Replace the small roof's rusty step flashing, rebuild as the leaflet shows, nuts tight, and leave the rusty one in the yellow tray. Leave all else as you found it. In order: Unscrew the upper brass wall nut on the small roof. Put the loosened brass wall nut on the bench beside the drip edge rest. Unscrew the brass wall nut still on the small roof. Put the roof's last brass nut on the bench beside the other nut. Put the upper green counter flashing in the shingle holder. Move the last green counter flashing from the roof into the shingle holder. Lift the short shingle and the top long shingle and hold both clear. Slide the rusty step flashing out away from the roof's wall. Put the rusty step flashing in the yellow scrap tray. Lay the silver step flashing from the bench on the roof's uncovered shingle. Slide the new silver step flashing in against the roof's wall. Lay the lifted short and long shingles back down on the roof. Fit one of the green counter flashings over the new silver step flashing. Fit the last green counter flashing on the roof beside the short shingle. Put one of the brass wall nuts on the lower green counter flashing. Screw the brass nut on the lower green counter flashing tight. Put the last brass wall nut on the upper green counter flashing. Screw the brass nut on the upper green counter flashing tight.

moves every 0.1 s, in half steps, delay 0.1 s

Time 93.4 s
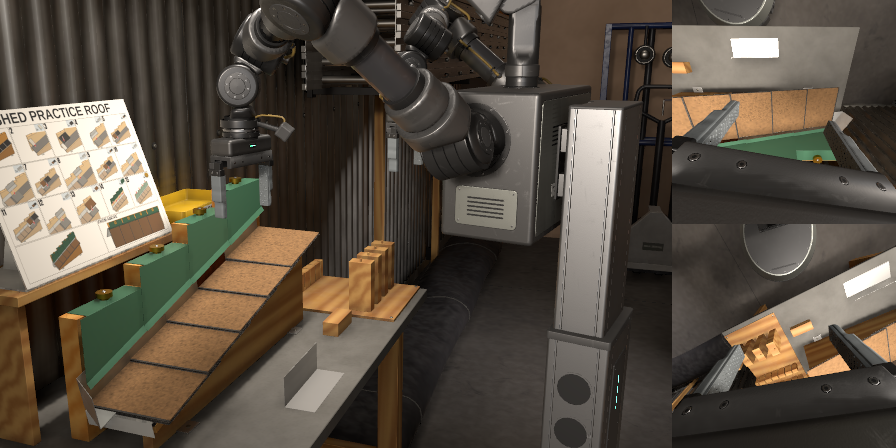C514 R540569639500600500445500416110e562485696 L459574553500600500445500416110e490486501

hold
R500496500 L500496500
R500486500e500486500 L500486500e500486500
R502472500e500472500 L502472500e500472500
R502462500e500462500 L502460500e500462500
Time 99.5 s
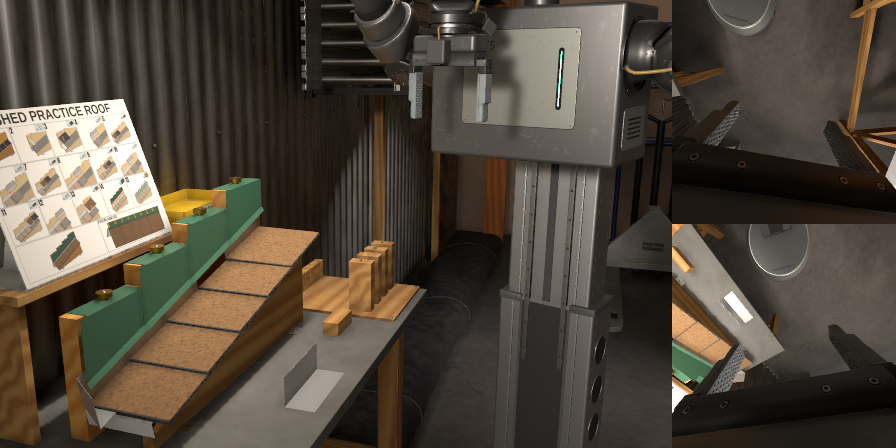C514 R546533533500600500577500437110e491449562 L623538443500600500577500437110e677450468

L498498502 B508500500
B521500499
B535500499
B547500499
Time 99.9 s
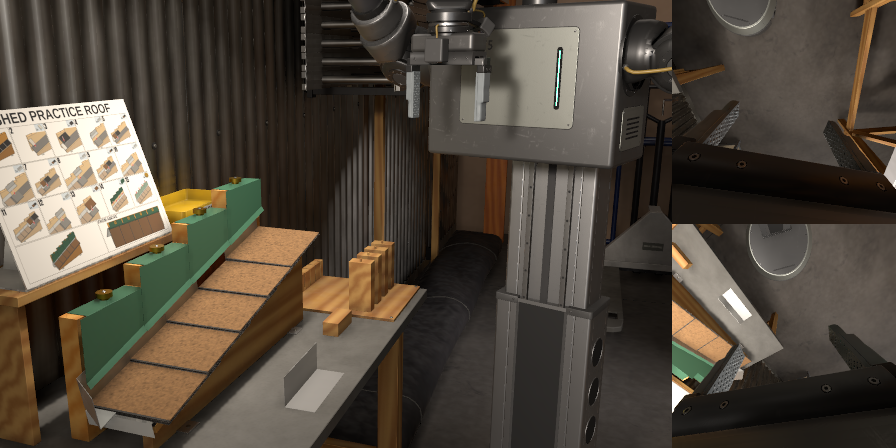C514 R543532530500600499578500437110e488449558 L621537441499600499578500437110e675450466

B554500499
B558500499
B556500499
B551500499
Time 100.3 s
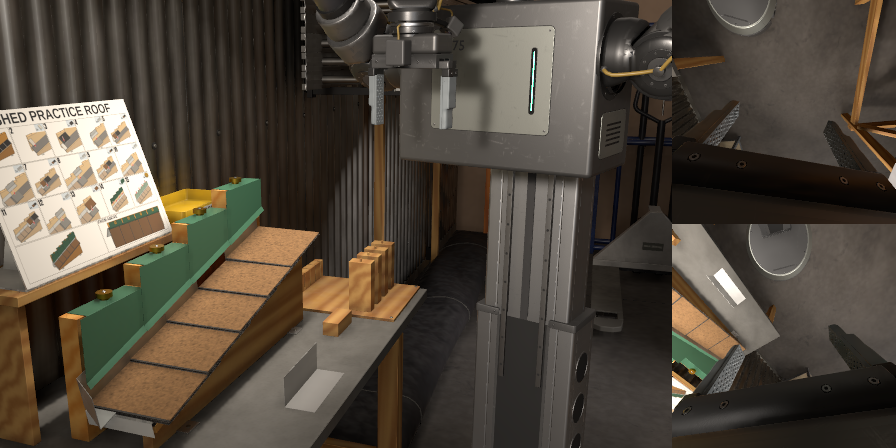C514 R526533509500600500577500437110e474449540 L603538419500600500577500437110e661450448

L505496509 B541500500
B528500500
B514500500
B504500497
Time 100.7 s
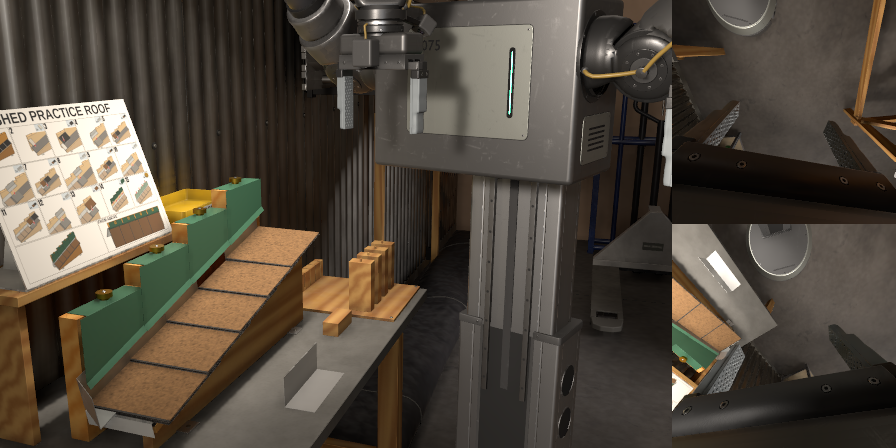C514 R515533496500600500577500437110e462449526 L592538407500600500577500437110e648450434

B499500491
B499500482
B499500473
R490502497 B500500464
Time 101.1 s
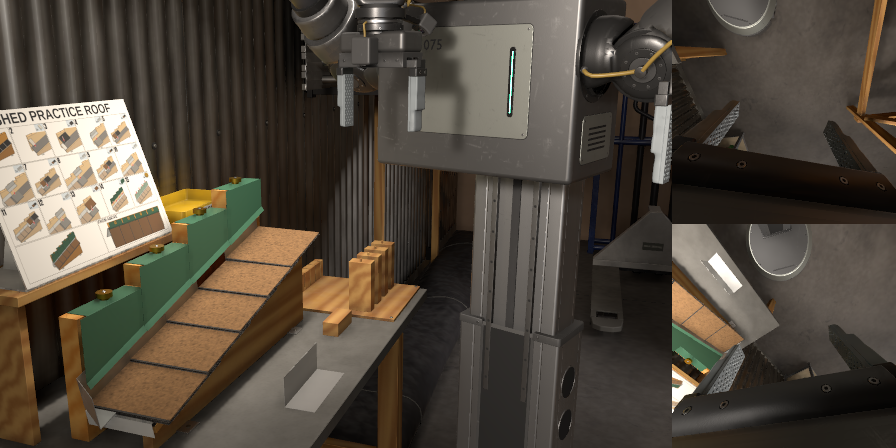C514 R515532500500600500575500434110e461449528 L589538408500600500575500434110e645450431

R490502497 L490502497 B501500457
L494500499 B501500450
B500500443
B499500437
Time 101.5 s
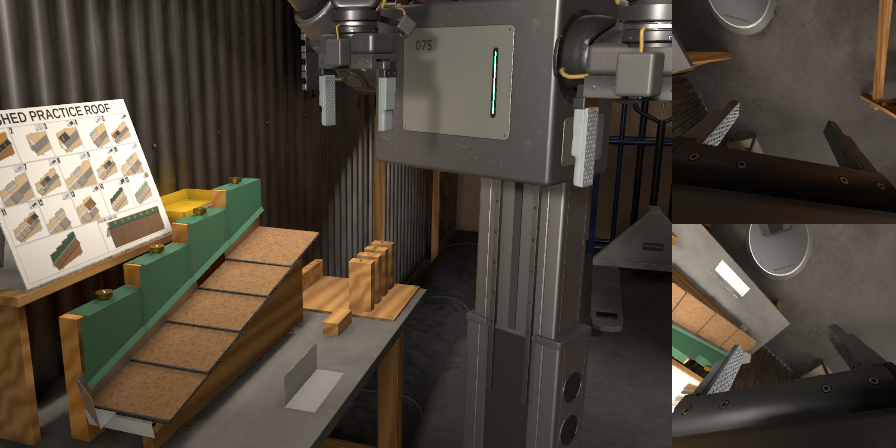C514 R507533507500600500565500424110e458449543 L567538406500600500565500424110e628450423

L501498504 B499500432
B500500428
L496500499 B500500424
B500500423
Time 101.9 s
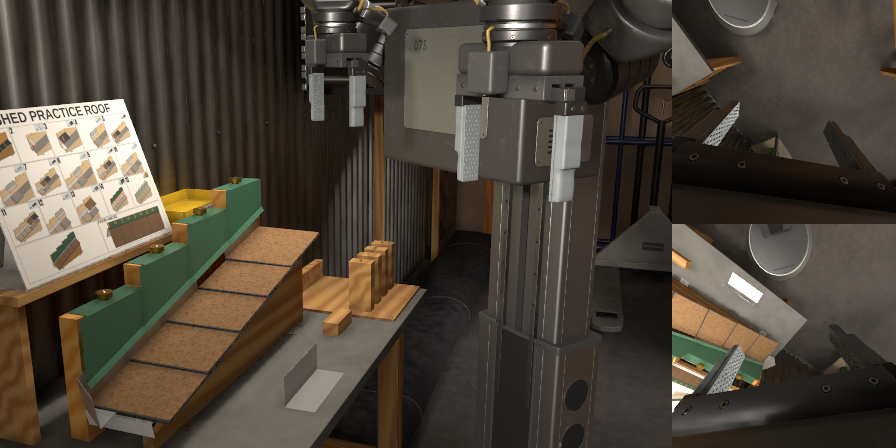C514 R499533523500600500547500412110e459449567 L536538411500600500547500412110e600450414

R500500502 B500500419
B500500418
B500500420
B500500420
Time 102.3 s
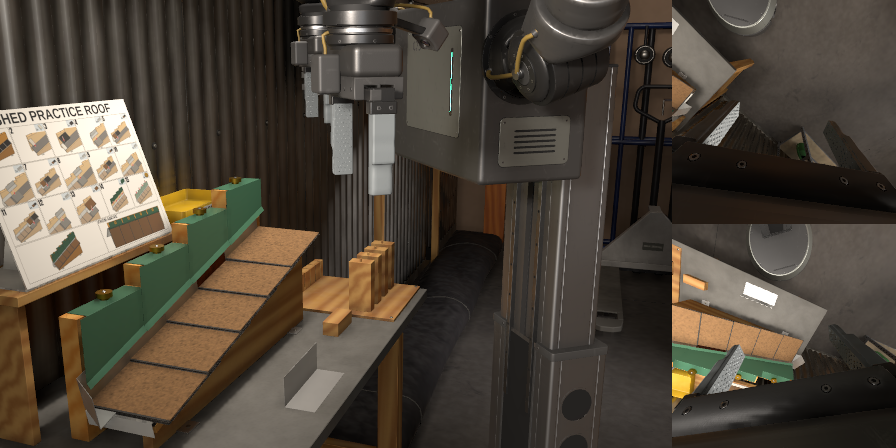C514 R494533542500600500524500403110e466449594 L502538424500600500524500403110e565450411

B500500422
B500500425
B500500428
B500500432
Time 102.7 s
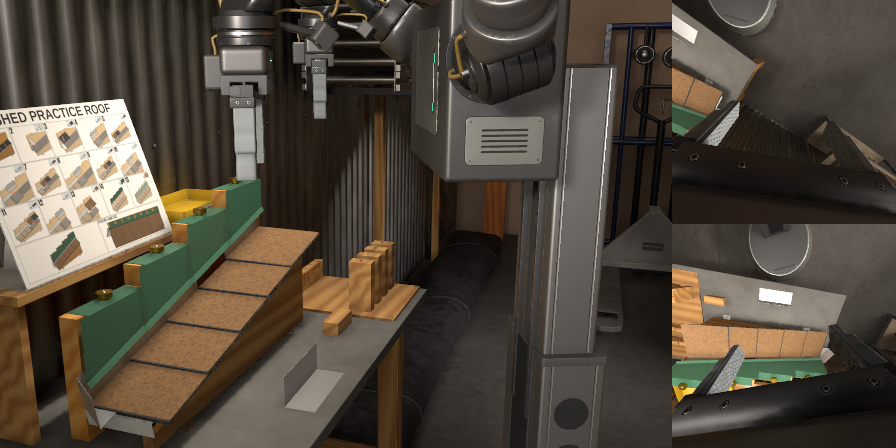C514 R493533561500600500501500400110e478449618 L474538444500600500501500400110e532450417

B500500438
B500500445
B500500451
L503500496 B500500458
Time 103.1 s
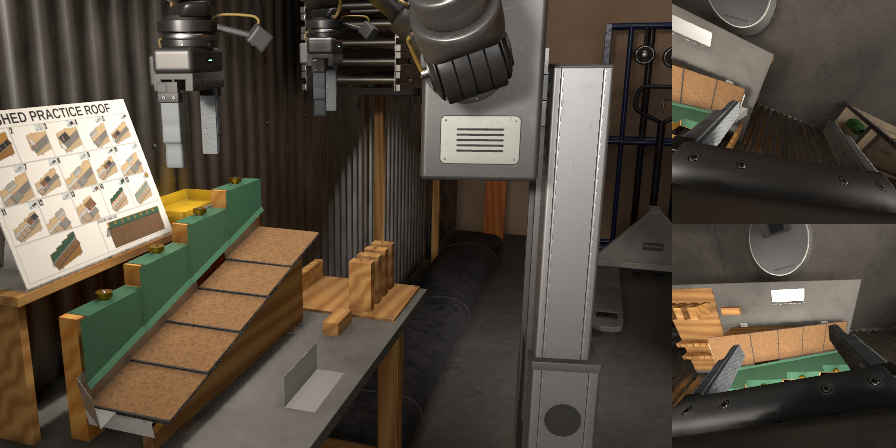C514 R496533575500600500482500402110e493449635 L455538464500600500482500402110e507450427

B500500467
R500500498 B500500475
R500500498 L502500498 B500500483
R500500498 L502500498 B500500491
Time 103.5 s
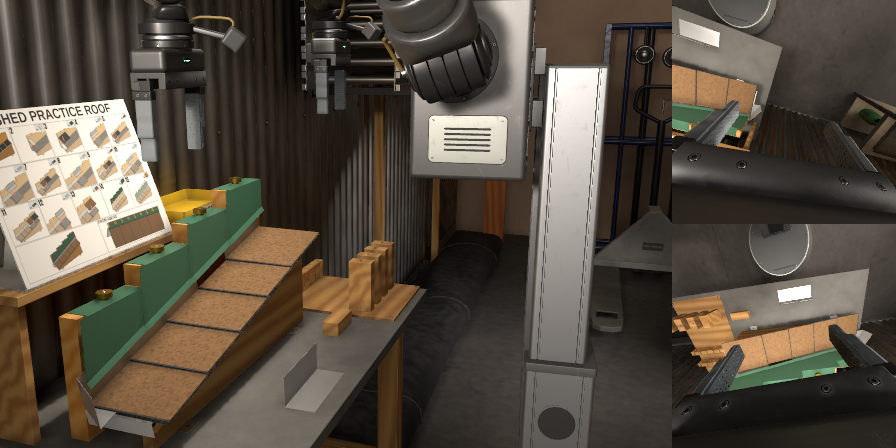C514 R499533582500600500473500404110e502449643 L448538476500600500473500404110e494450435

hold
hold
R500500500500502500460 L500502498500500500460
R497502504500510500460 L504512499506502503460
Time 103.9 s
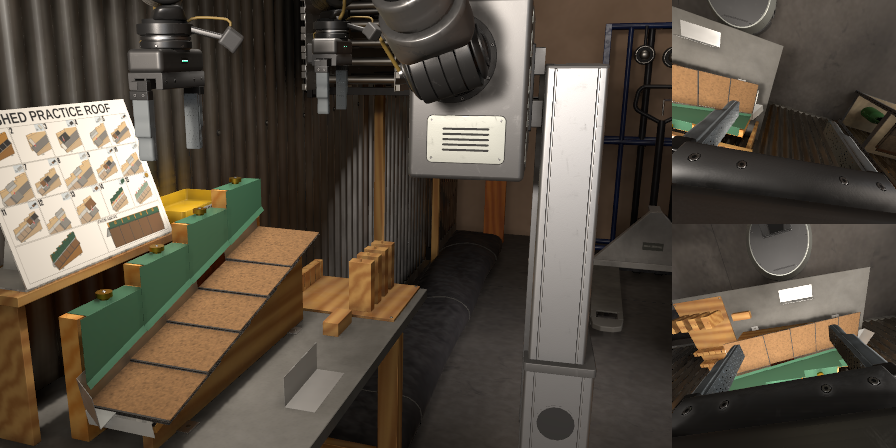C514 R499533583500600500472500404110e503449644 L447538476500600500472500404110e492450436

R492504511500522500460 L510526497511504508460
R487508518500540500460 L519550493520506515460
R485510522500554500463 L526570489527510520460
R486508516500546500500e506502517 L523558491524508517460
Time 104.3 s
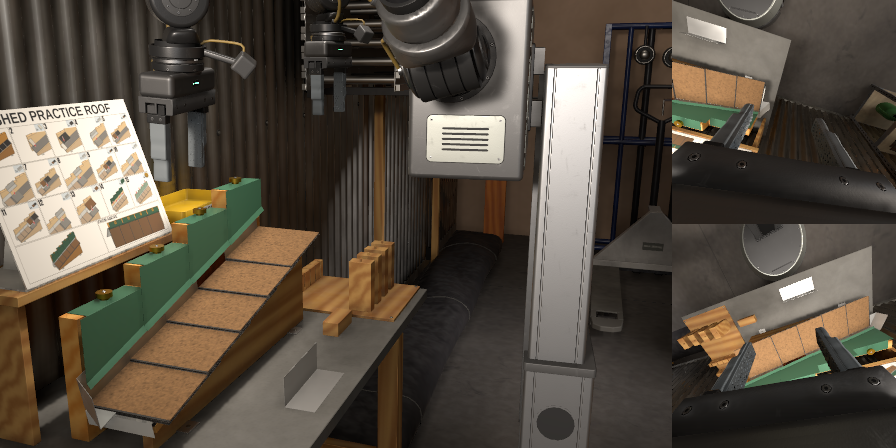C514 R497534586500600500451500413071e503450646 L450546476492599511468508405069e496458426

R490504511500532500500e513488508 L515536494515506510460e531568452
R494504513500522500500e514486504 L510524499511504508460e524542471
R494504517500520500500e507494505 L508522503509504507467e524548473
R494504515500520500500e503500506 L510522501509504507500
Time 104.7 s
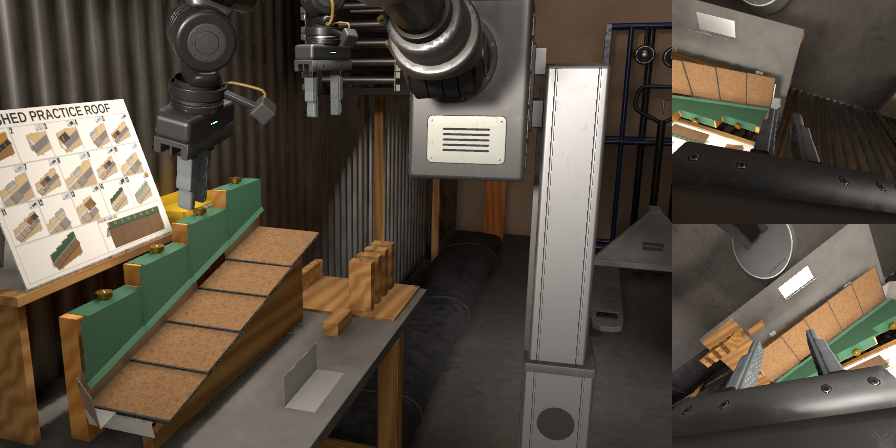C514 R495535588500600500432500427056e505449649 L453555474485596524463517409011e503476413

R495504509500520500500 L510524497509502505500e522572471
R493504505500522500500 L509526493509502505500e523560477
R493504505500522500500 L509526495509504507500
R493504509500520500500 L510524497509504507500e538504487
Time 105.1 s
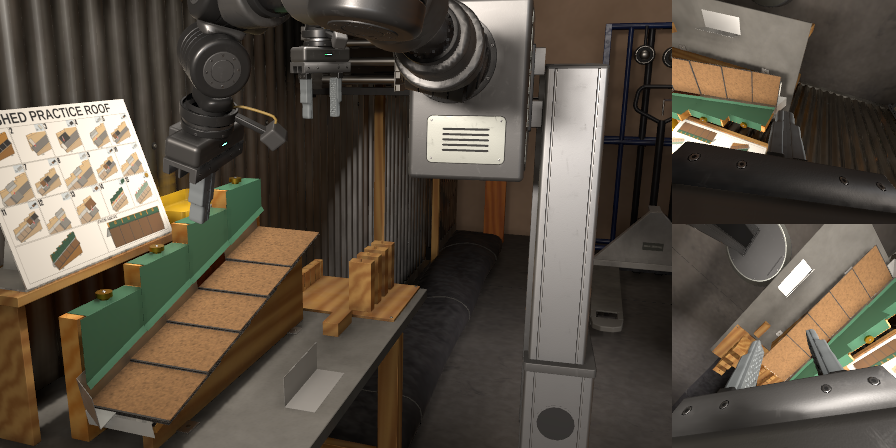C514 R493536590500600500421500439056e505450650 L455560474481593531460522411000e508490407

R492506517500530502500 L518534503515512508500
R488508525500544502500 L524548503521522511500
R486510526500550500500 L526556500525528512500
R483510524500556500500 L525556497523534511500
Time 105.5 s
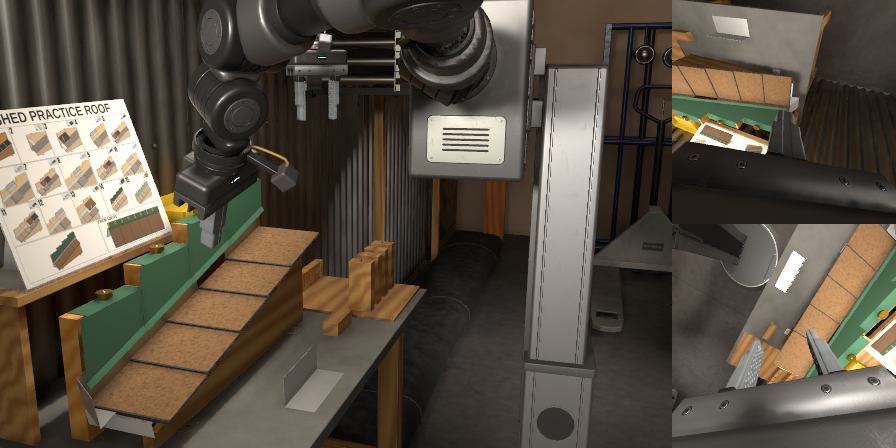C514 R491538595500600499408500462056e505452653 L459569474479587545448529420000e518488405

R474514527502572500500 L522550505516558504500
R469516534502582500500e499514522 L518536517507580495500
R476514529500564500500e506504517 L509518519501566494500
R485508520500538500500e509492507 L502504516499540496500
